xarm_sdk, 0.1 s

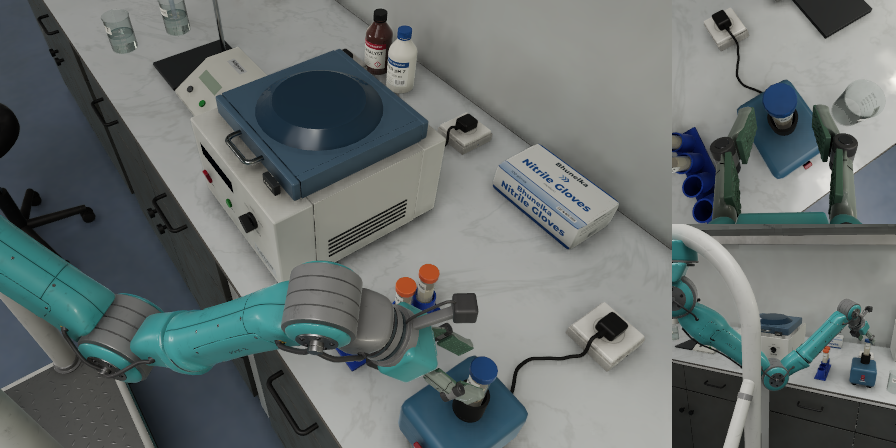R 825 -592 1033, 62 -38 -68, -52 -85 0, 52. Camera 524 -769 1678, 36 54 -76, 83 -56 -1
arm.set_servo_cartesian([825.2, -592.0, 1033.2, 180.0, -46.8, -31.3])
arm.set_gripper_position(460)

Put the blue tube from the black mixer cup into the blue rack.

arm.set_servo_cartesian([835.4, -595.4, 1003.5, 180.0, -47.2, -31.3])
arm.set_gripper_position(433)
